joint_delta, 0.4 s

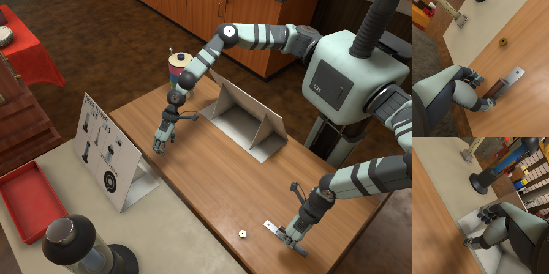R joints 100 28 50 64 23 -13 -70, 666 -201 144, 1 -1 -100, 86 51 0, 56, tips 12 5 105, 18 73 106, 3 73 105, -11 74 103. L joints 122 35 17 120 31 21 -4, 426 280 83, -24 -9 -97, -91 -31 26, 45, tips 13 -11 104, 18 -68 105, 3 -69 105, -11 -69 102. Torso joints 758. Base. Camera 853 419 979, -32 -55 -77, -88 48 2

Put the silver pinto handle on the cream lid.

R500500500499500499500501t500500500i500500500m500500500r500500500 L485499501492493504499492t500495500i500504500m500504500r500505500 B500500500
